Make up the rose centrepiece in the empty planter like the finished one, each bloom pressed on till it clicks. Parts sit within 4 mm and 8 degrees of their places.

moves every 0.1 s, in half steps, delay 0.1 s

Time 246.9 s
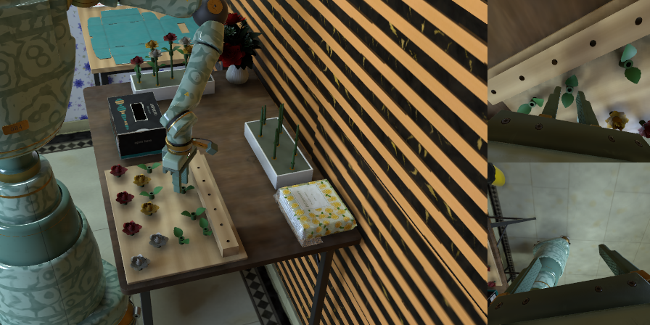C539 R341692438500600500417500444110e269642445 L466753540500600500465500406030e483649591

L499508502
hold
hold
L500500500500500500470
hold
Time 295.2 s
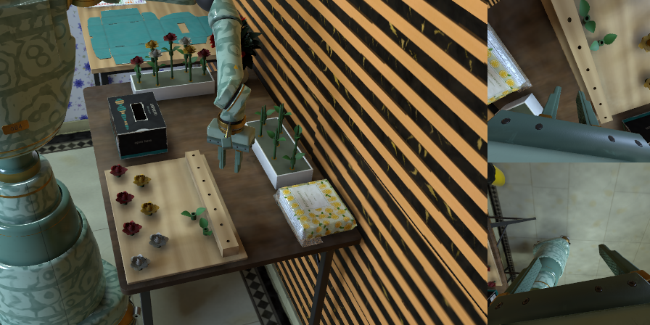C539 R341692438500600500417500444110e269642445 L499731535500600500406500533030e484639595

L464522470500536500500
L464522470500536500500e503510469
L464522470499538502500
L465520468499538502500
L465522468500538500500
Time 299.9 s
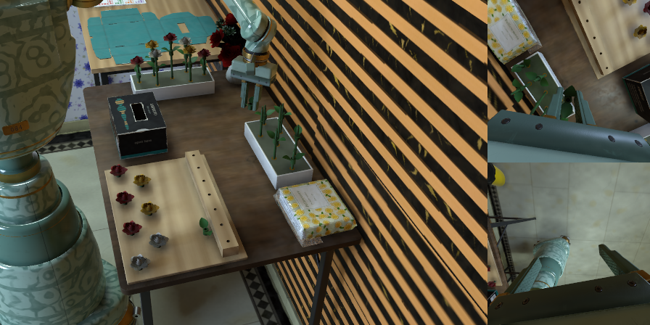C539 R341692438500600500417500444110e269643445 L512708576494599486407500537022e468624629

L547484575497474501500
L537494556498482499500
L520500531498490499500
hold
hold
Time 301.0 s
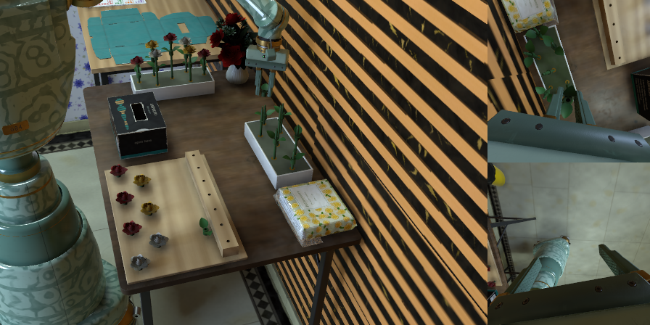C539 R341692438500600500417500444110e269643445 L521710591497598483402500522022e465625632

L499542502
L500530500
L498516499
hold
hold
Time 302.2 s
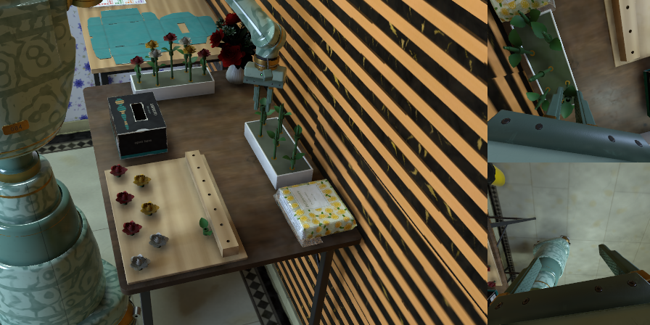C539 R341692438500600500417500444110e269643445 L520722592498599489403500523022e470627627

L500538500509500499500
L499538502
L499524502
L498510499501500498510
L500502500500500500508
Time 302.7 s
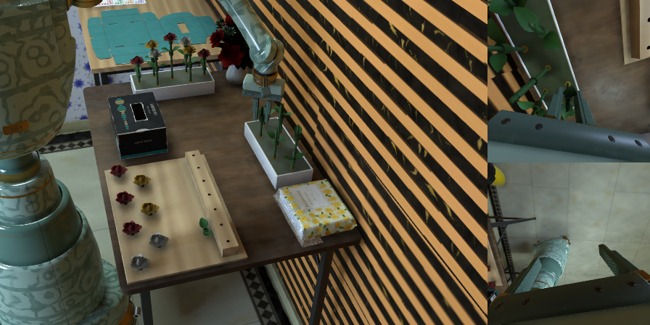C539 R341692438500600500417500444110e269643445 L520731591499600500403499523022e474629622

hold
hold
hold
hold
hold
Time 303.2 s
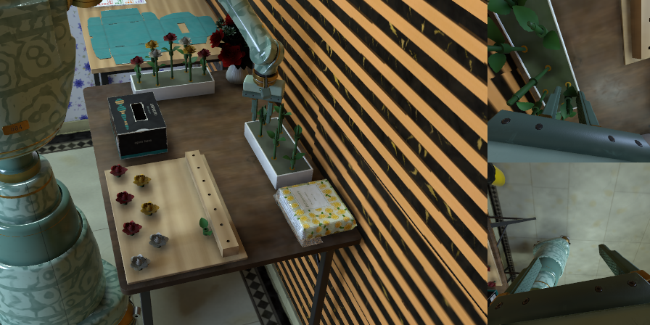C539 R341692438500600500417500444110e269643445 L520731591499600500403499523030e474629622

hold
hold
L498482499
L498464499
L499446502
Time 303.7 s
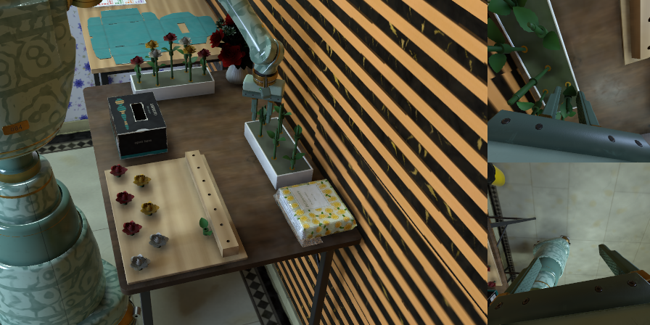C539 R341692438500600500417500444110e269643445 L520730591499600500403499523030e473629622

L494440498498502499540
L475456482500508500540e479490528
L454480464500516500540
L445502441500524500515
L444516421500528500500
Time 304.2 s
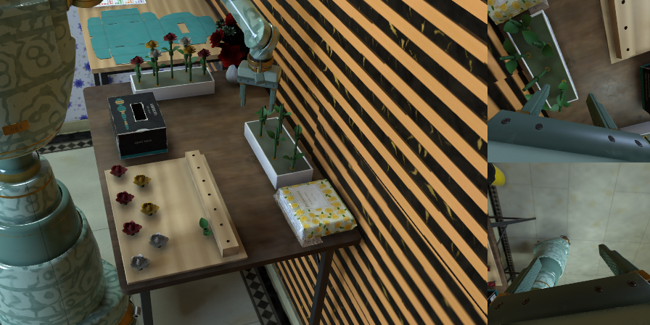C539 R341692438500600500417500444110e270643445 L515719587500600500404500529070e468626629

L449524413499528502500
L454528410499528502500
L459530410500528500500
L461530409500528500500
L463532409500526500500
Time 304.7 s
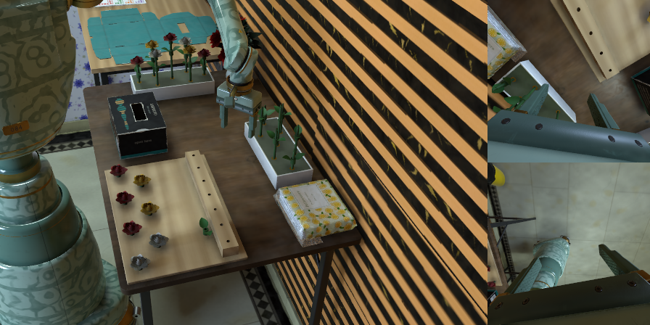C539 R341692438500600500417500444110e270643445 L502725564500600500415500553075e475630619

L466532408500528500500
L468532407500528500500e528526419
L468532407500528500500
L471532406498528499500
L470534408500528500500
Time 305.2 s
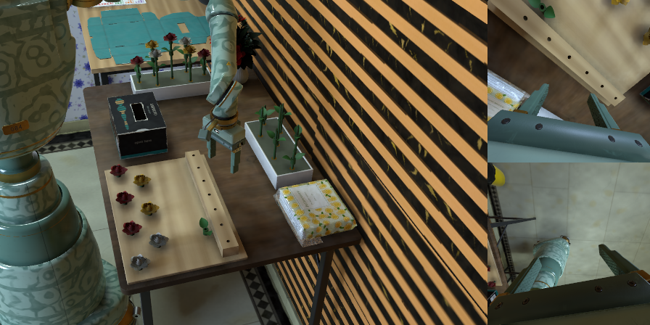C539 R341692438500600500417500444110e269642445 L493734539500600501431500573075e483638598

L475532407500528500500
L476530404498528499500
L478528404498526499500
L483526408498526499500
L488518423498522499500
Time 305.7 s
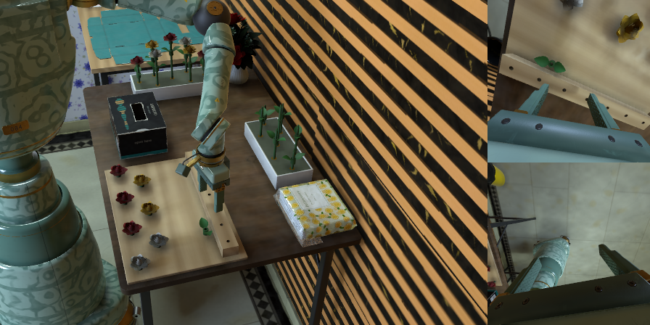C539 R341692438500600500417500444110e269643445 L487742514500600500452500588075e484647574

L493512444500516500500
L498504471500508500500
L499500491
L500500500498500499500
L499500502
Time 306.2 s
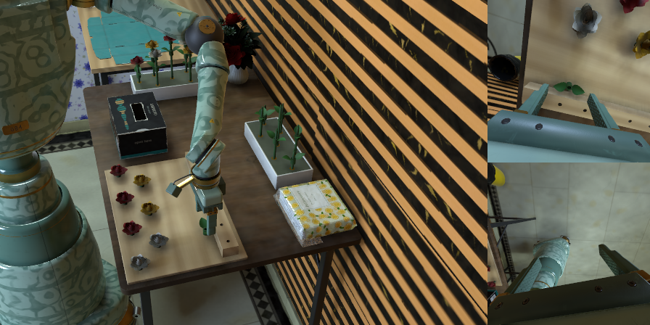C539 R341692437500600500417500444110e270643445 L485745501500600501464499593075e481652562

hold
L499500502
L501512503
L501526503
L499534502e492514486
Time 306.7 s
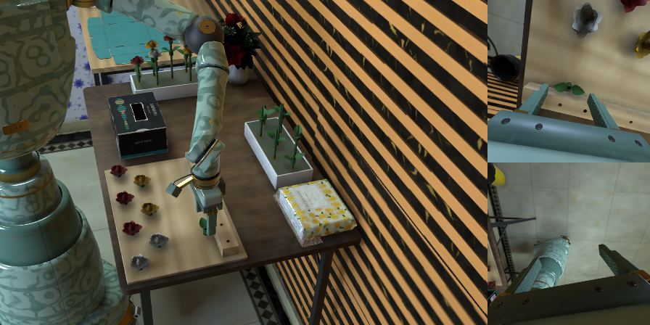C539 R341692438500600500417500444110e269643445 L485747501500600500464500593075e481652562

L499534502
L500524500
L500516500
L500508500
hold
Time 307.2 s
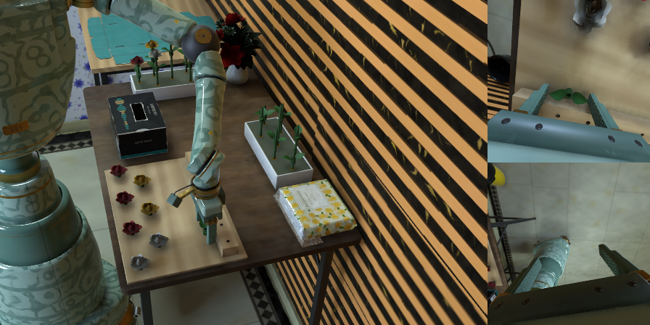C539 R341692438500600500417500444110e269643445 L485754501500600500464500593075e479656559

hold
L499500502500502500484
hold
L500500500500500500500
hold
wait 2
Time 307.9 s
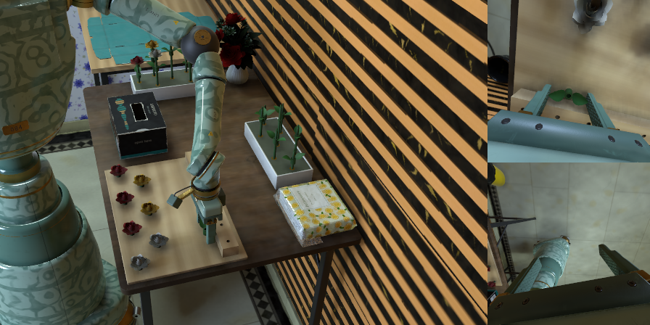C539 R341692438500600500417500444110e269643445 L485755501500600500464500593066e478657559

L499480502
L499460502500498500500
L497452507500484500500
L493456514499470502500
L493458519499464504500
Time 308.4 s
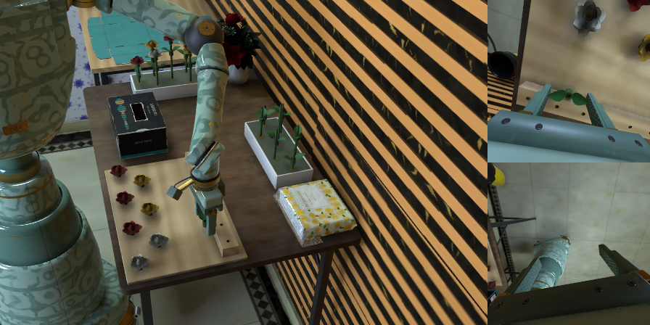C539 R341692437500600500417500444110e269643445 L484747502500600500457500590066e481653562

L496458522499462504500
L499460525499462502500
L502462529499462502500
L506464530499462502500
L508464531499462502500
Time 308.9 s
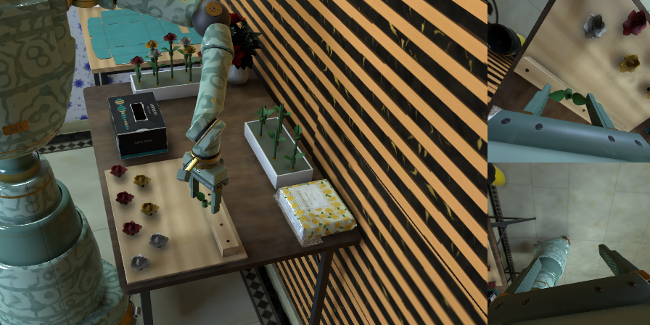C539 R341692438500600500417500444110e269643445 L484736509499600498428501569066e484646572

L510466531499462502500
L509468533499464502500
L513470535499464502500
L515470533499462502500
L515472533497462501500
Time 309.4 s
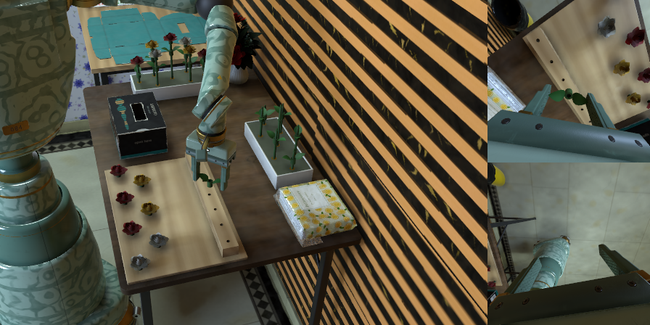C539 R341692438500600500417500444110e269643445 L487728518498600496408500540066e486640583

L515474533497464501500e498478540
L516474536499464502500
L516476536500462500500
L518476537498462499500
L521478536498464499500
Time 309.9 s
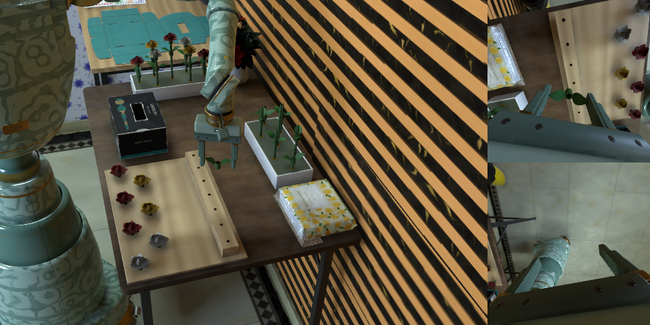C539 R341692438500600500417500444110e269642445 L491721526499600494400500509066e485635595

L520478537498464499500
L520478537498462499500
L523480536498462499500
L523482536498462499500
L525482537498464499500
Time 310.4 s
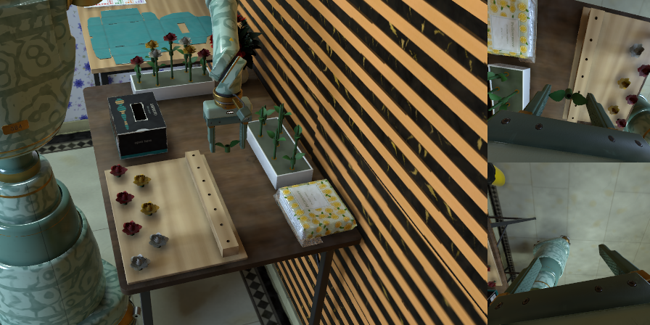C539 R341692438500600500417500444110e269642445 L497715537503600492404500471066e482632606

L524482539498464499500
L524482539500462500500
L524484539500462500500
L525484537498462499500
L527484538499464497500
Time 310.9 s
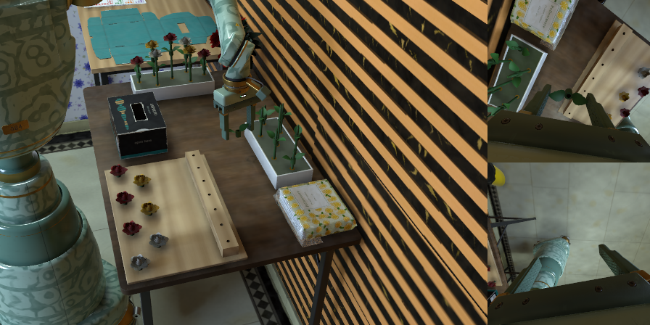C539 R341692438500600500417500444110e269642445 L504711547506599492420500440066e478630615

L527486538499464497500
L527486538499462497500
L527486538499462497500
L528488540499462497500
L528490538499462497500
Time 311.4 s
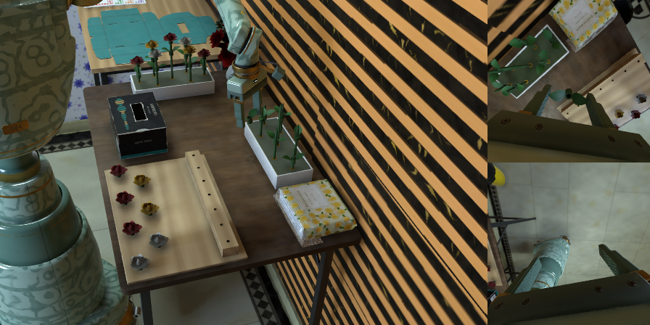C539 R341692438500600500417500444110e269642445 L511707557511599493446500416066e474628621

L528490538501464498500e488502515
L528490538501464498500e492502516
L528490538499462497500e493500514
L528490538499462497500e493496512
L528492538501464498500e495498509
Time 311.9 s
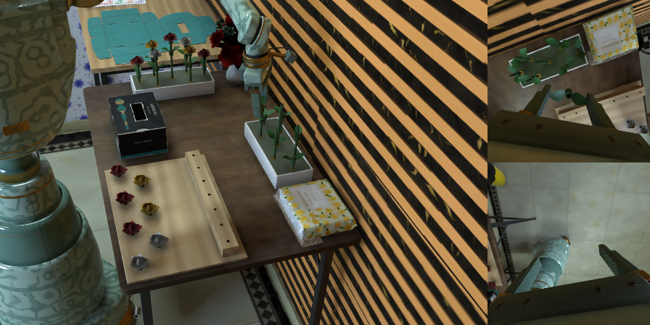C539 R341692437500600500417500444110e269643445 L519704568514599497479500402066e471627626

L531494537501464498500e498500506
L532496535501462498500e497500503
L531496537501462496500e499500502
L531498537501464496500
L532500535501464498500
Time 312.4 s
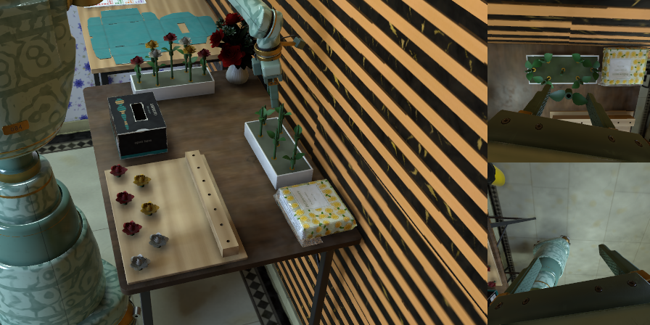C539 R341692438500600500417500444110e269643445 L527703578516599502514500401066e470627627

L530502528501468498500
L517500517501482498500
hold
L499498502
hold
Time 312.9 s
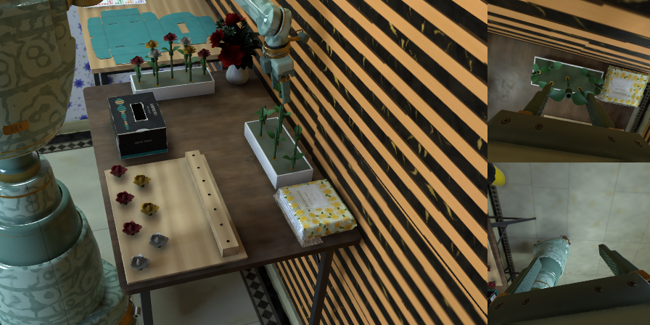C539 R341692438500600500417500444110e269643445 L532703583517598506531500405066e471627626

L500502500
L500514500
L500524500497500501500
L500528500
L500528500
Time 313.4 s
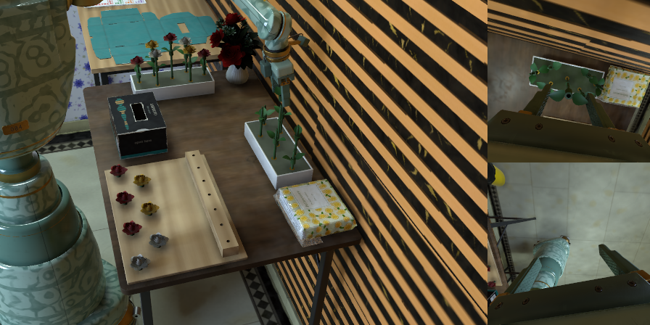C539 R341692438500600500417500444110e269643445 L532707583516599505531499405066e472627625

L500528500
L499526502
L499516502
hold
hold
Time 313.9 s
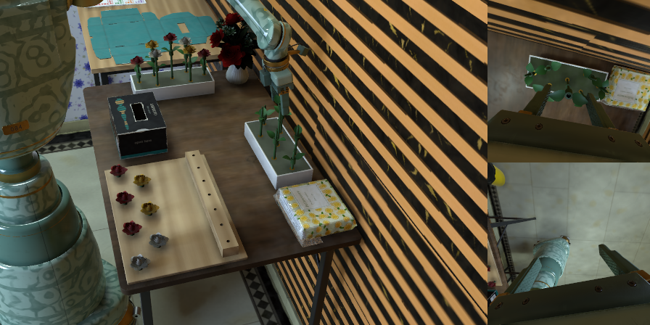C539 R341692438500600500417500444110e269643445 L532713583516599504531499405066e473628623

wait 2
L500502500497500514500
L502506501493500525500
L503516499492500522500
L503526499494500515500
L500534500497500507500
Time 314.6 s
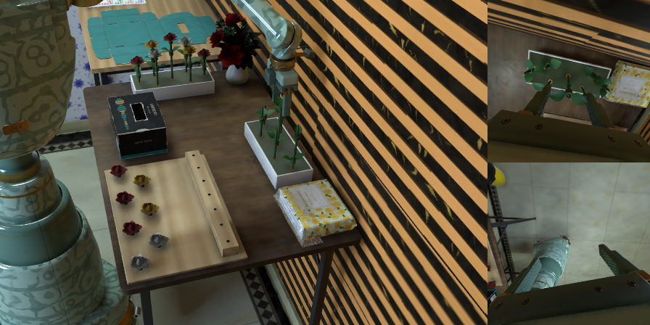C539 R341692438500600500417500444110e269643445 L533715583503600500531499405066e476629619

L499536502
L499526502
L500512500500500500510
L498502499500500500509
hold
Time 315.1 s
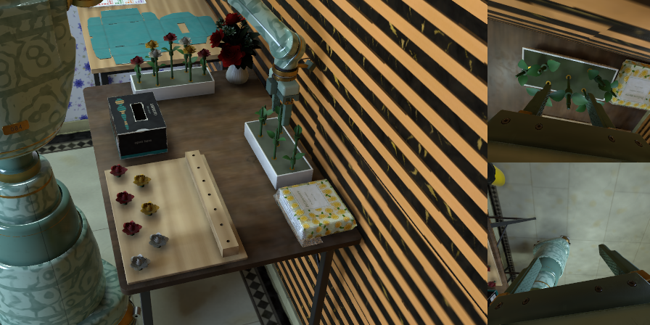C539 R341692438500600500417500444110e269643445 L533722583499600499531499405068e478631614

hold
hold
hold
hold
hold
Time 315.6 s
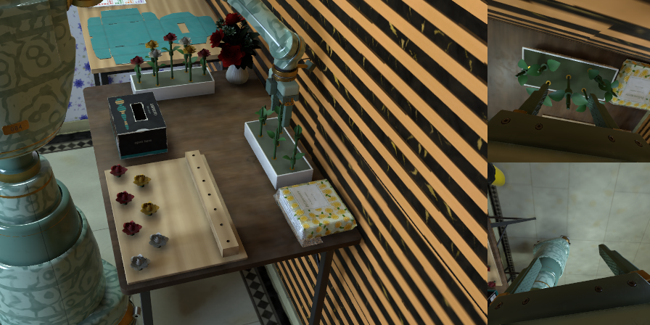C539 R341692438500600500417500444110e269643445 L533722583499600499531499405075e478631614

L500482500
L500464500
L500446500
L494438498500502500483
L470456484500514500500
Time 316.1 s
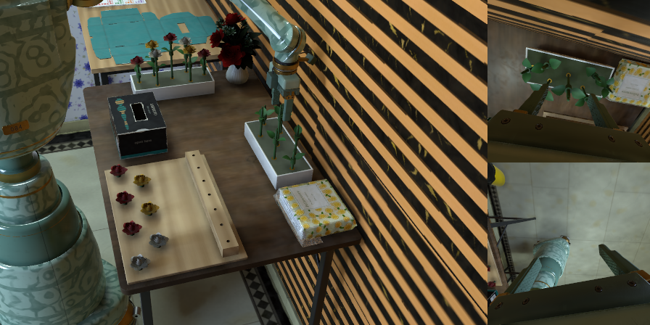C539 R341692438500600500417500444110e269643445 L533716583500600499531499405075e477630617

L442482468500526500500
L422504458499532502500
L414516455499534502500
Re500500500 L415522453499536502500e492506510
L414524455499538502500
